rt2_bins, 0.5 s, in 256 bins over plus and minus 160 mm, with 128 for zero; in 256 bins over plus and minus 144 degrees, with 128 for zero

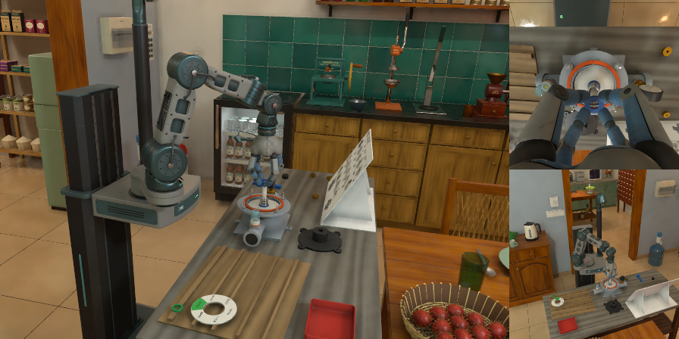R 412 136 174, 0 0 -100, 64 77 0, 27, tips 0 -22 156, 23 0 156, 0 23 156, -23 0 157. Base. Camera 816 -1187 705, -30 89 -34, 94 33 3

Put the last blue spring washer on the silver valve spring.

0 128 127 112 128 128 128 236 128 128 128 128 128 128 128 128 128 128 128 128 128 128 128
